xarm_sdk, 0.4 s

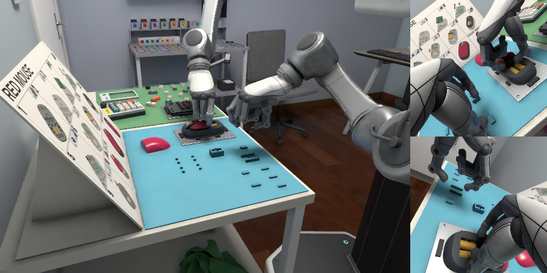R 493 -42 36, -7 8 -99, -3 100 8, 11, tips 17 31 122, 18 70 124, 7 47 79, -11 43 71. L 397 36 58, 17 -3 -99, -97 -18 -16, 21, tips 15 -25 123, 17 -76 123, 7 -47 80, -11 -44 71. Base. Camera 495 720 363, 1 -90 -44, -100 -1 0
right.set_servo_cartesian([493.0, -41.9, 35.5, 175.3, -3.7, -177.8])
right.set_gripper_position(90)
right.move_thumb(16.6, 31.5, 122.0)
right.move_index(17.8, 70.0, 123.6)
right.move_middle(7.2, 47.2, 79.0)
right.move_ring(-10.7, 43.3, 70.6)
left.set_servo_cartesian([396.9, 35.8, 58.4, -170.8, -3.1, -80.2])
left.set_gripper_position(168)
left.move_thumb(15.4, -24.8, 122.7)
left.move_index(17.2, -76.3, 123.5)
left.move_middle(6.8, -46.7, 80.2)
left.move_ring(-10.6, -43.5, 71.0)
base.move(0.0, 0.0, 0.0)

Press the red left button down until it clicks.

right.set_servo_cartesian([503.5, -39.3, 36.0, 175.1, -3.3, -178.9])
right.set_gripper_position(88)
right.move_thumb(16.1, 31.3, 121.9)
right.move_index(18.3, 69.3, 124.0)
right.move_middle(7.2, 47.2, 80.5)
right.move_ring(-10.7, 43.3, 71.4)
left.set_servo_cartesian([397.1, 35.9, 58.4, -170.8, -3.1, -80.2])
left.move_thumb(15.2, -25.8, 122.4)
left.move_index(17.4, -76.8, 124.2)
left.move_middle(6.8, -46.7, 80.3)
left.move_ring(-10.6, -43.5, 70.3)
